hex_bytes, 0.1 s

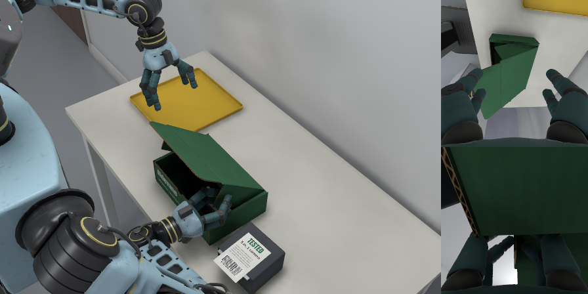R 16 891 688, 84 -5 54, -54 -8 84, 0, tips 19 -6 131, 19 7 131, -19 7 131, -19 -7 130. L -117 728 899, 22 96 -14, 75 -7 66, 96, tips 19 56 131, 19 -56 131, -19 -57 131, -19 57 131. Base. Camera 1020, 1 72 70, 100 -1 0

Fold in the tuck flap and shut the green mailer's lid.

800800800800800800FFF8008008008008008008008008008008008006E97DF83A80C89482523A8008008008008008008008008008007F4800800800800
